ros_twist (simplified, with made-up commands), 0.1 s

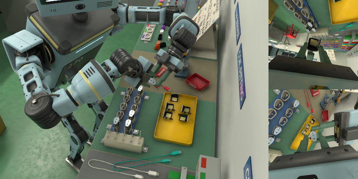R 525 -4 1019, 12 64 -76, 13 75 65, 36. L 533 17 1008, -14 -75 -65, 98 -19 0, 39. Base. Camera 990 -685 1720, -46 57 -67, 78 63 0

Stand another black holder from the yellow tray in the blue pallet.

right_twist: {linear: {x: 0.007, y: 0.022, z: -0.019}, angular: {x: 0.00, y: 0.00, z: 0.00}}
right_gripper: {position: 0.036}
left_twist: {linear: {x: 0.000, y: 0.000, z: 0.000}, angular: {x: 0.00, y: 0.00, z: 0.00}}
left_gripper: {position: 0.034}
cmd_vel: {linear: {x: 0.000, y: 0.000}, angular: {z: 0.00}}
